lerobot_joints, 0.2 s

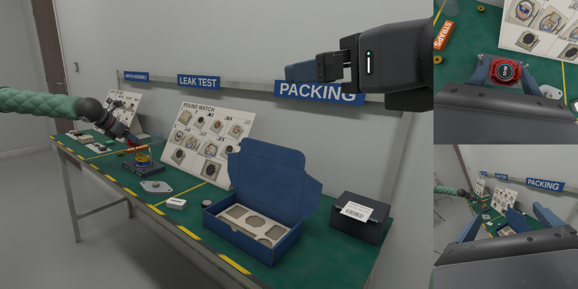R joints 29 35 33 125 -79 89 -22, 581 -452 437, 58 81 -11, 81 -56 15, 110. L joints 83 73 -90 129 -139 63 68, 726 345 138, 73 -2 -68, -3 -100 0, 65. Torso joints 596. Base. Camera 256 -555 438, 69 65 -31, 69 -73 1
{"right_j1.pos": 29.0, "right_j2.pos": 35.5, "right_j3.pos": 33.5, "right_j4.pos": 124.7, "right_j5.pos": -78.9, "right_j6.pos": 89.3, "right_j7.pos": -21.8, "right_grip.pos": 100, "left_j1.pos": 82.5, "left_j2.pos": 72.5, "left_j3.pos": -89.6, "left_j4.pos": 129.5, "left_j5.pos": -139.4, "left_j6.pos": 62.6, "left_j7.pos": 68.1, "left_grip.pos": 59, "t1.pos": 595.6, "forward.pos": 0.0, "left.pos": 0.0, "turn_left.pos": 0.0}

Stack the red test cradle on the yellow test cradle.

{"right_j1.pos": 29.0, "right_j2.pos": 35.4, "right_j3.pos": 33.6, "right_j4.pos": 124.7, "right_j5.pos": -78.8, "right_j6.pos": 89.3, "right_j7.pos": -21.8, "right_grip.pos": 100, "left_j1.pos": 79.9, "left_j2.pos": 70.5, "left_j3.pos": -90.0, "left_j4.pos": 126.1, "left_j5.pos": -142.5, "left_j6.pos": 61.2, "left_j7.pos": 69.6, "left_grip.pos": 49, "t1.pos": 595.7, "forward.pos": 0.0, "left.pos": 0.0, "turn_left.pos": 0.0}
